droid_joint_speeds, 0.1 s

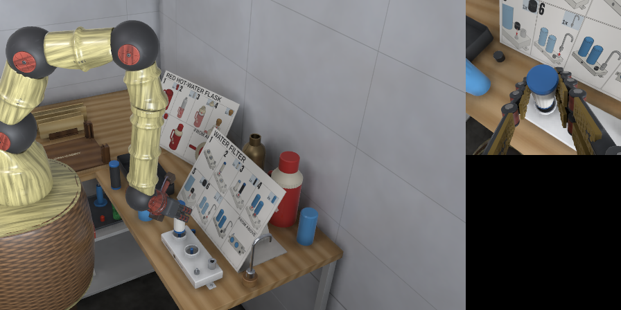R joints 25 24 47 115 119 47 -7, 468 -11 127, 53 46 -71, 65 -76 0, 34. Torso joints 394. Camera 85 -1185 1156, 36 76 -55, 92 -39 5

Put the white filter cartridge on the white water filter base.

[0.00, 0.13, -0.19, 0.12, 0.05, 0.03, -0.07, 0.82, 0.000]
